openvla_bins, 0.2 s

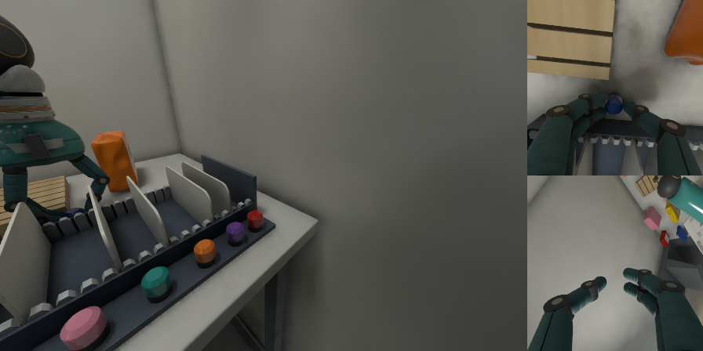R -214 -529 103, -84 38 38, 0 72 -70, 23, tips 0 -21 145, 12 19 146, -12 20 147. L -322 59 299, 0 91 41, 66 -31 69, 23, tips 0 20 145, 12 -20 146, -12 -19 147. Base. Head -45 24. Camera 203, 0 -91 -41

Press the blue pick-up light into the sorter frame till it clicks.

128 128 128 128 128 128 46 128 128 128 128 128 128 128 128 128 128 128 128 128 128 128 39 128 133 128 128 123 128 128 124 128 128 128 128 128 128
